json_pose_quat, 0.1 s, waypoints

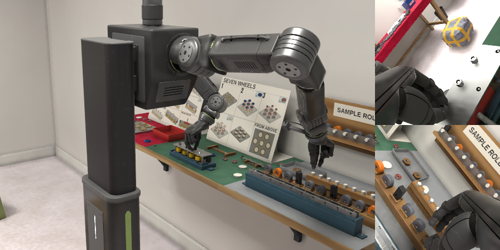R 402 -380 151, 0 0 -100, 96 29 0, 16, tips 12 25 104, 20 54 105, 5 54 106, -8 33 55, -18 33 50. L 346 173 66, 0 -1 -100, 94 -35 0, 2, tips 13 -31 105, 20 -47 105, 5 -45 105, -8 -35 47, -18 -35 43. Base. Camera -706 -1219 640, 57 78 -27, 81 -59 1
{"right": {"position": [0.402, -0.380, 0.151], "rotation": [0.001, 0.595, 0.803, -0.002], "gripper": 0.016, "thumb": [0.012, 0.025, 0.104], "index": [0.020, 0.054, 0.105], "middle": [0.005, 0.054, 0.106], "ring": [-0.008, 0.033, 0.055], "little": [-0.018, 0.033, 0.050]}, "left": {"position": [0.346, 0.173, 0.066], "rotation": [0.005, 0.822, 0.569, -0.003], "gripper": 0.002, "thumb": [0.013, -0.031, 0.105], "index": [0.020, -0.047, 0.105], "middle": [0.005, -0.045, 0.105], "ring": [-0.008, -0.035, 0.047], "little": [-0.018, -0.035, 0.043]}, "base": [0.000, 0.000, 0.000]}

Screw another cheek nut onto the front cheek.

{"right": {"position": [0.401, -0.380, 0.151], "rotation": [0.001, 0.595, 0.804, -0.001]}, "left": {"position": [0.345, 0.174, 0.066], "rotation": [0.001, 0.979, 0.206, 0.002], "gripper": 0.001, "thumb": [0.014, -0.043, 0.101], "index": [0.019, -0.044, 0.104], "middle": [0.005, -0.042, 0.103], "ring": [-0.009, -0.035, 0.047]}, "base": [0.000, -0.001, 0.000]}
